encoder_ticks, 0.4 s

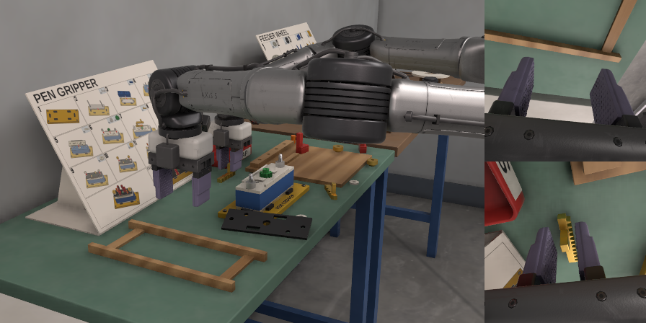R joints 91 33 -109 66 99 -74 -39, 655 -272 32, 0 0 -100, -94 33 0, 23. L joints 100 27 -106 71 102 -83 114, 644 188 138, 0 0 -100, -95 31 0, 62. Torso joints 285. Base. Camera 379 1118 518, 16 -93 -32, -99 -17 0
3084,2420,813,2796,3170,1207,1606,23,3189,2360,842,2858,3211,1109,3340,62,285,0,0,2048

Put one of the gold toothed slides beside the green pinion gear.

3093,2416,793,2795,3184,1218,1604,0,3189,2360,842,2857,3211,1109,3339,62,286,0,0,2048
